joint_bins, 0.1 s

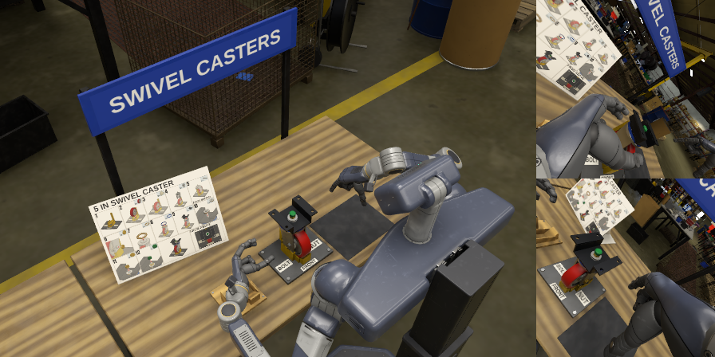R joints 55 79 -58 132 73 -98 47, 372 -148 268, 0 0 -100, 94 34 0, 72, tips 15 -12 123, 15 106 123, 7 43 74, -10 40 66, -21 39 60. L joints 107 61 -108 108 149 -44 -1, 399 199 235, 2 -100 0, -100 -2 10, 70, tips 15 -4 125, 24 -89 126, 7 -89 125, -10 -40 66, -21 -39 59. Torso joints 571. Base. Camera -310 731 1472, 55 -43 -72, -63 -78 -1

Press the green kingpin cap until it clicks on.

133 127 130 129 131 128 125 191 128 128 128 128 128 128 128 128 128 128 128 128 128 128 128 128 128 128 128 128 128 128 186 128 128 128 128 128 128 128 128 128 128 128 128 128 128 128 128 128 128 128
